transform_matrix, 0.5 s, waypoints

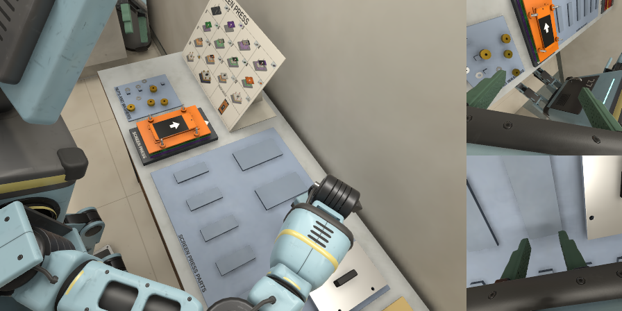R 565 -444 922, 0 1 -100, -14 -99 -1, 43. L 485 263 1070, -30 -69 -66, -50 -48 72, 110. Base. Camera 219 -501 1631, 39 39 -83, 81 -58 10
right matrix: 0.991 -0.136 -0.002 0.565 -0.136 -0.991 0.009 -0.444 -0.003 -0.009 -1.000 0.922; gripper: 0.043
left matrix: 0.812 -0.502 -0.298 0.485 -0.547 -0.477 -0.687 0.263 0.203 0.721 -0.662 1.070; gripper: 0.110
base: 0.000 0.000 0.000

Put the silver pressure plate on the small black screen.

right matrix: 0.991 -0.137 -0.002 0.594 -0.137 -0.991 0.000 -0.589 -0.002 0.000 -1.000 0.918; gripper: 0.034
left matrix: 0.812 -0.502 -0.298 0.485 -0.547 -0.477 -0.687 0.263 0.203 0.721 -0.662 1.069
